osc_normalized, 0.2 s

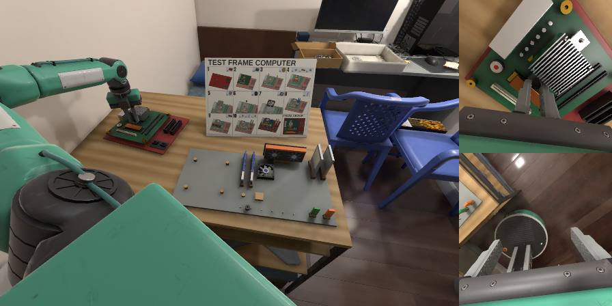R 442 -235 284, 0 0 -100, 0 -100 0, 110. L 371 790 59, 0 0 -100, 82 -57 0, 14. Base. Head 40 47. Camera 115 53 573, 52 44 -73, 64 -77 0

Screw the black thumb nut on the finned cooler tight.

[0.000, 0.000, 0.000, 0.000, 0.000, 0.000, -1.00, -0.010, 0.011, 0.000, -0.001, 0.003, -0.590, 0.81, 0.000, 0.000, 0.000, 0.000, 0.000]
